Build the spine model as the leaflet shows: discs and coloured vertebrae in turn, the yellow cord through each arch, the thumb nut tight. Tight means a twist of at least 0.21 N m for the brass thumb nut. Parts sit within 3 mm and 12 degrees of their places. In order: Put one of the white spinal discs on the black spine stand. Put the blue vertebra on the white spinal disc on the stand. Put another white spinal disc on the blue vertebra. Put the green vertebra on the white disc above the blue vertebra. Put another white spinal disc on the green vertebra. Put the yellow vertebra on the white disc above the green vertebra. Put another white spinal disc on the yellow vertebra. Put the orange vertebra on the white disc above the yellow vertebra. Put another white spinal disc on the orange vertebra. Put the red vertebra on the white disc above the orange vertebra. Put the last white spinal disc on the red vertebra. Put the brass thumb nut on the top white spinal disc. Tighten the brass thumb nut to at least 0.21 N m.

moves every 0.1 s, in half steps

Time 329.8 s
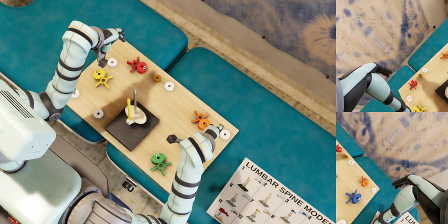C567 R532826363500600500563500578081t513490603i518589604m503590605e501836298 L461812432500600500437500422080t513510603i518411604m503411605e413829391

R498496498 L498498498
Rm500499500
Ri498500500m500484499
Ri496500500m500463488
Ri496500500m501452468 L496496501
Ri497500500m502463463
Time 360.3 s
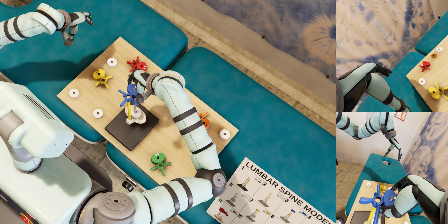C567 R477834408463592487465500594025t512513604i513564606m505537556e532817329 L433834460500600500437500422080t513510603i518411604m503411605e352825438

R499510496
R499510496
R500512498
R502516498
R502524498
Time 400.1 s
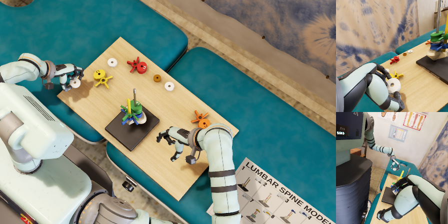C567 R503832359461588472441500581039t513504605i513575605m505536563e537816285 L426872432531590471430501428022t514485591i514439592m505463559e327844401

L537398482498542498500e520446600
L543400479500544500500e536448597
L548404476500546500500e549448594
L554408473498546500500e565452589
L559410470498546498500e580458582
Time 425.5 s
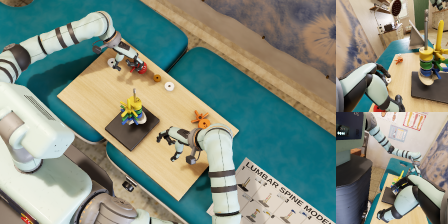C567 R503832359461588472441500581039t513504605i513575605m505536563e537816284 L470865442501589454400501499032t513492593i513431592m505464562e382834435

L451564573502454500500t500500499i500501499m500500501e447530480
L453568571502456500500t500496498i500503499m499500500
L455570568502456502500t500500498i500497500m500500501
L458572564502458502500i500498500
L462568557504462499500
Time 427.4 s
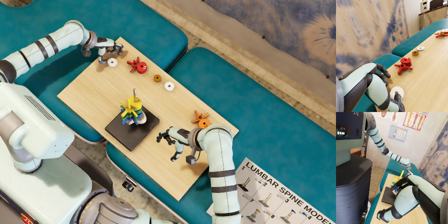C567 R503832359461588472441500581039t513504605i513575605m505536563e537816284 L455893468524590464416501446029t513490591i513431591m505464563e369845426

L497510496
L497522495
L497526496
L497528496t500499499
L500522498i500501500
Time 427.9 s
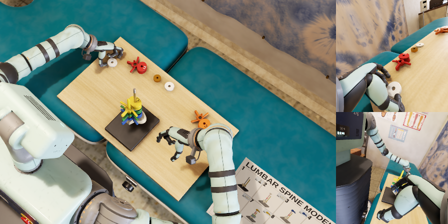C567 R503832359461588472441500581039t513504605i513575605m505536563e537816284 L455900468524590464416501446029t513489591i513431591m505464563e370846425

L500514498t500499500
L498510498
L498510498
hold
L500504498
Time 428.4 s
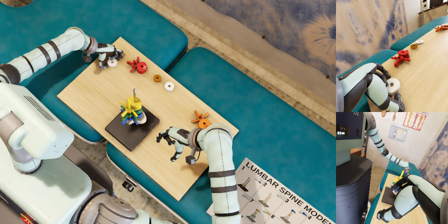C567 R502832359461588472441500581039t513504605i513575605m505536563e537816284 L455902468524590464416501445028t514488591i513432591m505464563e372847424

L500504498t500495500i500505500
hold
Li500505500
Li500505500
hold
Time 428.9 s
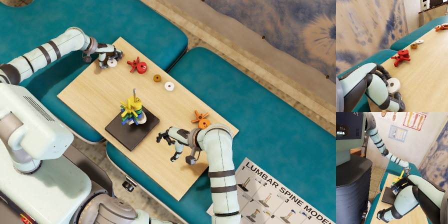C567 R502832359461588472441500581039t513504605i513575605m505536563e537816284 L455903468524590464416500446024t515487590i514438591m505464563e372847424

Lt499496500i500505500
Lt498501500i500500501
Lt498499500i500501500m500500498
hold
Lt499498500i500501500m500500497
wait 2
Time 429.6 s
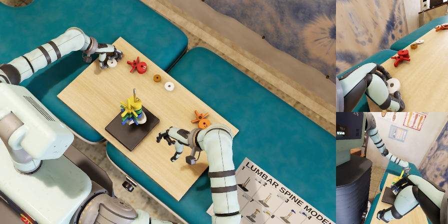C567 R503832359461588472441500581039t513504605i513575605m505536563e537816284 L455903468524590464416501445021t515486590i514440591m505464560e372847424

L500500498
L500496498
L500488498
L498478498
L497462496500502500500i501503499m500500499
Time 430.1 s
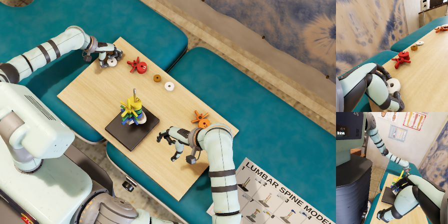C567 R503832359461588472441500581039t513504605i513575605m505536563e537816284 L455900468524590464416501446021t514485590i514439592m505464559e371847424

L499444494500506500500
L502424489500512500500
L507408484500516500500
L510400478498522498500
L512396469498526498500
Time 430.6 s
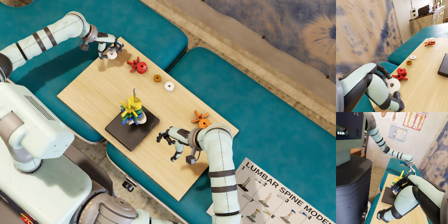C567 R503832359461588472441500581039t513504605i513575605m505536563e537816284 L457877463519590461409501459021t514485590i514440591m505464559e366840430

L513396463498528500500
L516398458498530500500
L517400454500530500500
L520402449500530500500
L523408442498530500500e533466524
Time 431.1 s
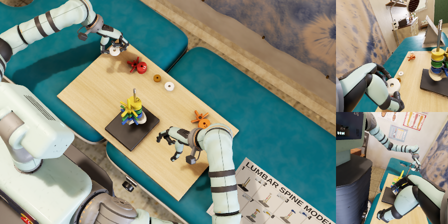C567 R503832359461588472441500581039t513504605i513575605m505536563e537816284 L461851451507591458401500484021t514485590i514440591m505464559e368829439

L524412436498532498500
L527418429498532498500
L529424423498532500500
L530432416498534500500
L533442412498534500500
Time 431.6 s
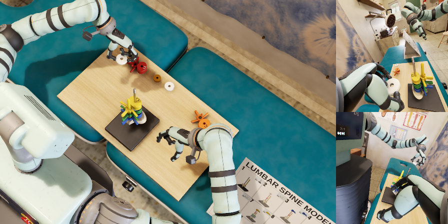C567 R503832359461588472441500581039t513504605i513575605m505536563e537816284 L469831430494590457401500515021t514485590i514440591m505464559e380819444

L536456407500534500500
L536468405500534500500
L531482412498530498500
L526494427498522498500e556508483
L516506450500514500500
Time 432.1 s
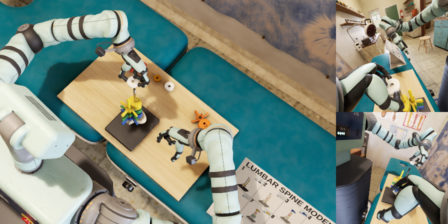C567 R503832359461588472441500581039t513504605i513575605m505536563e537816284 L478826408483590461409500540021t514485590i514440591m505464559e397816442

L507514472500508500500
L500512490500504498500
L498508498
hold
hold
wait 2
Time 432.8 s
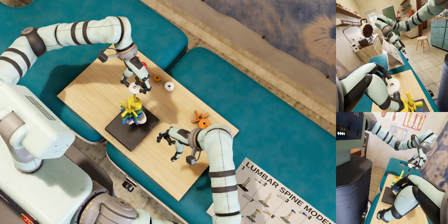C567 R503832359461588472441500581039t513504605i513575605m505536563e537816284 L478829406482590461410500543021t514485590i514440591m505464559e399818441

hold
hold
L496498499
L494498499
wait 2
L498498500
hold
Lt501498500i500502500
